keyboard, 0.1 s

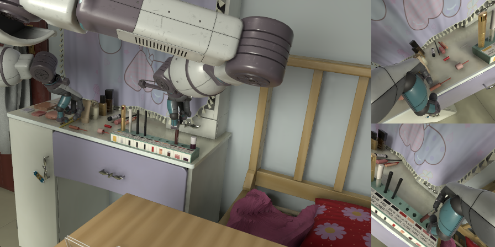R 13 447 1258, 10 99 7, 32 -10 94, 10, tips 24 36 133, 26 80 135, 9 55 93. L -417 512 1402, -3 100 -6, -41 -6 -91, 16, tips 24 -32 133, 26 -83 135, 8 -54 93. Base. Camera 551, 3 33 94, 100 -8 0

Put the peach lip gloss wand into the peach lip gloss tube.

R> x1 L> d1 w3 i1 x3 index 1 2 0
